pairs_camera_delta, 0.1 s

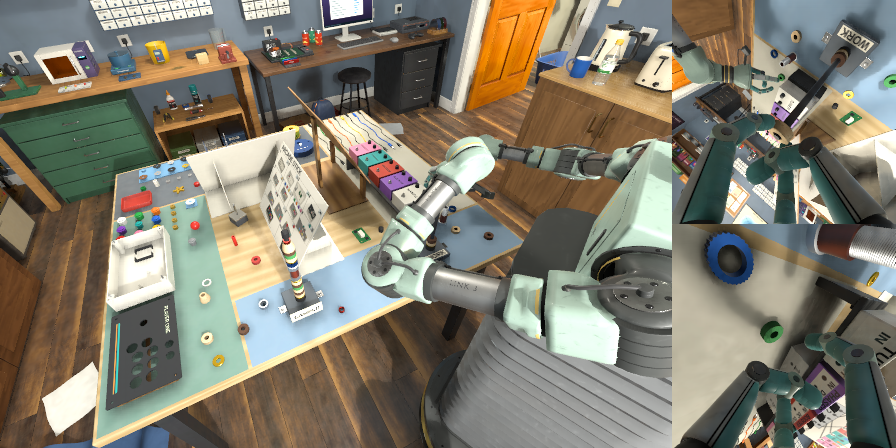R 384 -124 1248, -61 64 47, -77 -35 -53, 51, tips 0 29 102, 31 18 147, -31 18 147. L 309 -111 879, 15 8 99, -10 99 -7, 35, tips 0 -29 103, 19 -10 147, -24 -11 148. Base. Camera 857, -5 -71 -70

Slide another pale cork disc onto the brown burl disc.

R: position x=+0 y=+0 z=+0 grip=+1 thumb thumb_x=+0 thumb_y=+0 thumb_z=+0 index index_x=+1 index_y=+0 index_z=+0 middle middle_x=+0 middle_y=+0 middle_z=+0 | L: position x=+2 y=+26 z=+25 rotation rx=+0.0 ry=-0.1 rz=-0.1 grip=-15 thumb thumb_x=+0 thumb_y=+0 thumb_z=+0 index index_x=-9 index_y=+1 index_z=-3 middle middle_x=+8 middle_y=+1 middle_z=-2 | base forward=+0 left=+0 turn_left=+0.0
